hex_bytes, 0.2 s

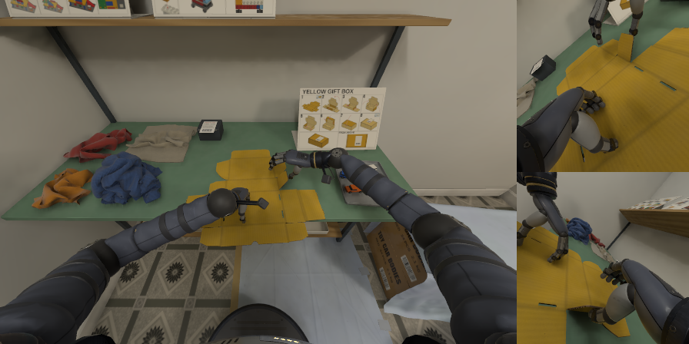R 87 503 491, -49 86 16, -82 -52 26, 66, tips 15 6 124, 22 87 125, 4 87 125, -12 87 122, -28 89 109. L -50 559 350, 9 100 -1, -9 0 -100, 66, tips 16 -3 124, 21 -84 125, 4 -85 123, -12 -85 122, -27 -87 109. Base. Head 0 46. Camera 575, 0 71 70, 100 0 0

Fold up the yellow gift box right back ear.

87C93B8E590580F80957B8098107FF800800800800800800800800800800800800800800800800800800A1D80B7717F27FF83F7F37FF825800800800800800800800800800800800800
